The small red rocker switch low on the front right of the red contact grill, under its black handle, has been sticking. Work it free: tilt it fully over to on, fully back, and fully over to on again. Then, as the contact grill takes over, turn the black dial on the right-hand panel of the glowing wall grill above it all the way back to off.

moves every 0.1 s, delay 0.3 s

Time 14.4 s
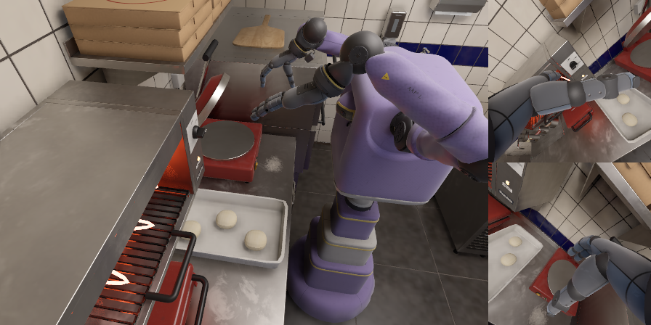C543 R527622479501600500401501517083t517489604i526592607m507592607e566604546 L526596386500600500599500483083t598498563i526370585m507370585e607583347

R502518501e498523498 L502517501e498520501
R502520502e498524499 L502519501e498521501
R501522501e497526499 L501521502e498522500
R501520501e497525498 L501520502e498521500
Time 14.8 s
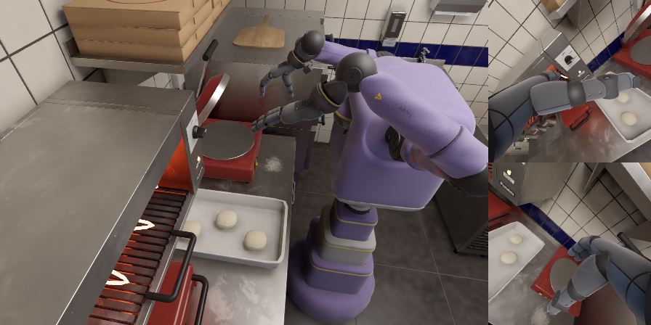C543 R527631479501600500401501517083t517489604i526592607m507592607e565615545 L526605386500600500599500483083t598498563i526370585m507370585e607592347

R502518501e497523498 L502518501e498520500
R502517501e498522499 L502518501e498520500
R502518501e498521499 L502518501e498520501
R501519501e497523499 L502519501e498521501
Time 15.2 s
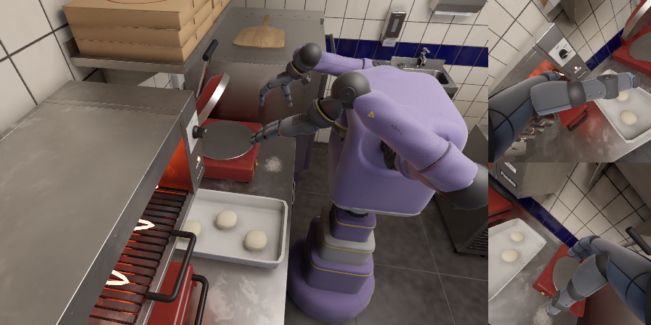C543 R527640479501600500401501517083t517489604i526592607m507592607e564626544 L526614386500600500599500483083t598498563i526370585m507370585e606602347

R501520502e497524499 L502520501e497522500
R501521501e497522500 L501520501e497522500
R502520501e497520501 L501519501e497522500
R502519501e497519501 L502519501e497521500
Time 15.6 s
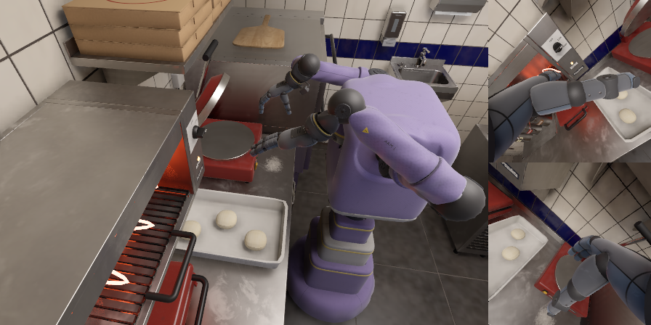C543 R527649479501600500401501517083t517489604i526592607m507592607e563635544 L526623386500600500599500483083t598498563i526370585m507370585e606611346

R502519502e497518501 L502518502e497521500
R502520502e497519501 L502519501e497521500
R501518501e497518501 L502518501e497521500
R501518501e497517500 L502519501e497521500
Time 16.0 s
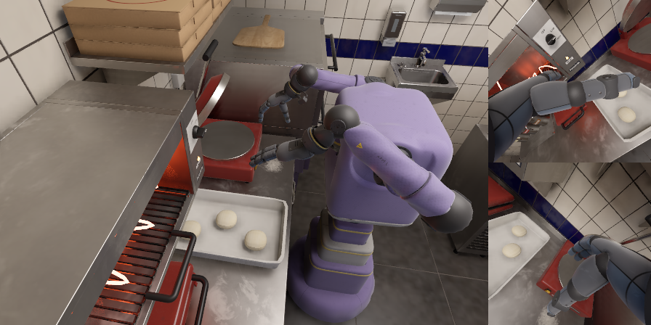C543 R527658479501600500401501517083t517489604i526592607m507592607e562644544 L526633386500600500599500483083t598498563i526370585m507370585e605621346

R502519501e497518501 L502519501e497521500
R502519501e497518501 L502518501e497521500
R502517501e497517501 L502517501e497521500
R502515501e497516500 L502516501e496520501
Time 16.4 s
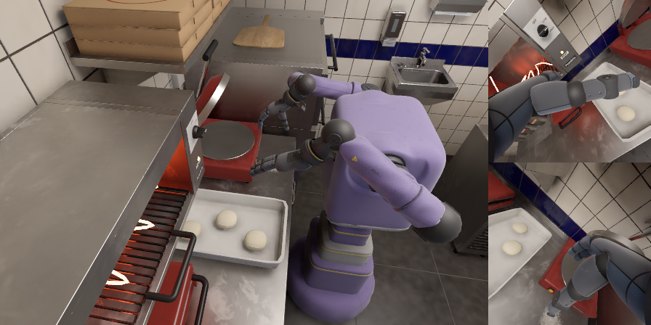C543 R527667480501600500401501517083t517489604i526592607m507592607e561652545 L526642386500600500599500483083t598498563i526370585m507370585e605631346

R502513501e497515500 L502513501e497519502
R502510501e497511500 L502509501e497514502
R502505501 L503505501e498508501
hold
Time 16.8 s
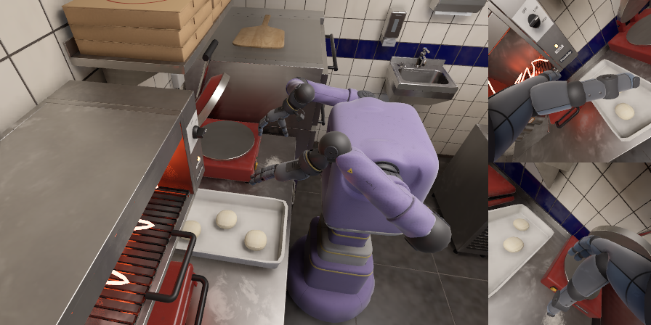C543 R527675480501600500401501517083t517489604i526592607m507592607e559660546 L526650386500600500599500483083t598498563i526370585m507370585e604640345

hold
hold
hold
R501500501
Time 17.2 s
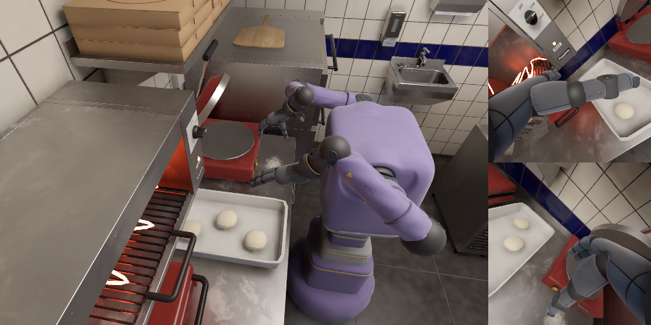C543 R528677480500600500401500517083t517489604i526592607m507592607e559663546 L526651386500600500599500483083t598498563i526370585m507370585e604645346

L501500501
L498510498501501500500
L493523493504503499500
L489535489506504498500
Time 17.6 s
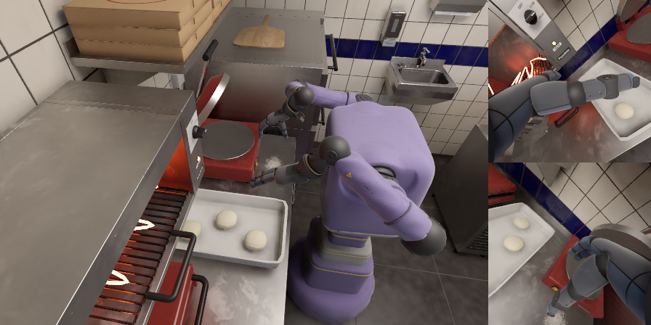C543 R527677480501600500401501517083t517489604i526592607m507592607e559663546 L526652386500600500599500483083t598498563i526370585m507370585e603645346

L487543487506505497500
L488546487506505498500
L489546487506505499500
L490546487506505499500
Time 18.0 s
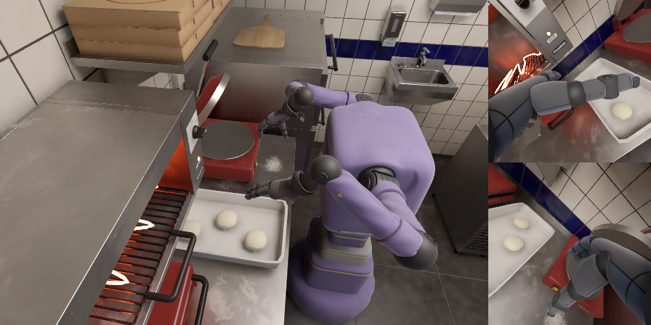C543 R527677479501600500401501517083t517489604i526592607m507592607e559663545 L522664382503600507598499478083t598498563i526370585m507370585e601654342

L491547486505504499500e480569503
L491547487505504499500
R502499501 L492548487505504499500
L493547487504503500500
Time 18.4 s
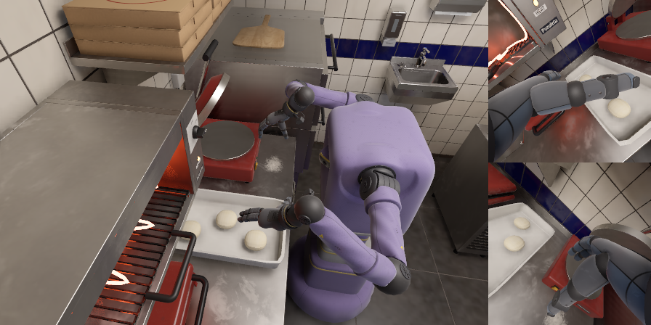C543 R527677479501600500401501517083t517489604i526592607m507592607e559663546 L517685377505599516596500470083t598498563i526370585m507370585e594679338

L493547487504503501500
L492546487505503501500
L492546487505502502500
L492546487504501502500
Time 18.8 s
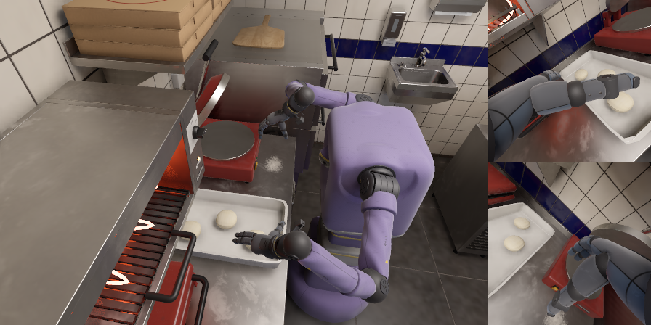C543 R527677479501600500401501517083t517489604i526592607m507592607e559663546 L512706371507597523594502466083t598498563i526370585m507370585e590704342

L492546487504501502500
L491546487504501503500
L490546487504500504500
L488545487503499505500
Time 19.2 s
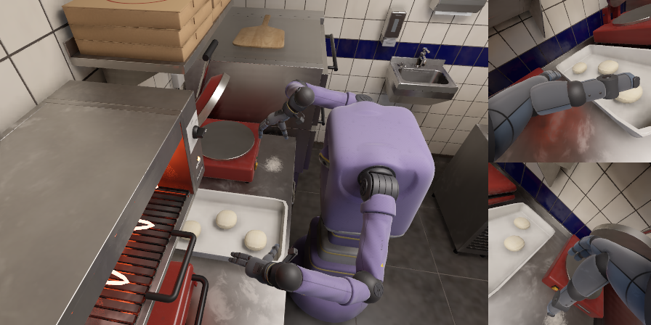C543 R528677479501600500401501517083t517489604i526592607m507592607e559663546 L508727365505595530593506463083t598498563i526370585m507370585e592717347

L486544487503498505500
L483543487504497506500
L479541488504496507500
L474536489503493508500
